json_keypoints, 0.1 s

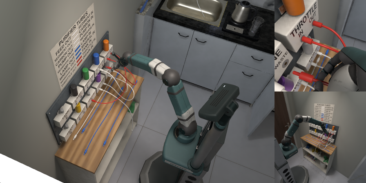R 675 -225 1082, 50 43 -75, 5 -88 -47, 0, tips 18 37 106, 19 52 108, 7 45 63. Base. Camera 115 889 2517, 18 -57 -80, -92 -38 6
{"arm": {"points": [615.8, -276.9, 1172.1, 674.8, -216.1, 1086.6, 675.9, -233.7, 1077.1], "thumb": [17.6, 37.0, 106.2], "index": [18.9, 52.4, 108.3], "middle": [6.7, 45.1, 62.6]}, "base": [0.0, 0.0, 0.000]}

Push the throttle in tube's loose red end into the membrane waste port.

{"arm": {"points": [630.3, -277.0, 1170.6, 689.7, -216.0, 1085.4, 690.8, -233.6, 1076.0], "thumb": [19.0, 50.5, 98.5], "index": [21.9, 40.1, 100.6]}, "base": [0.2, 0.0, 0.000]}
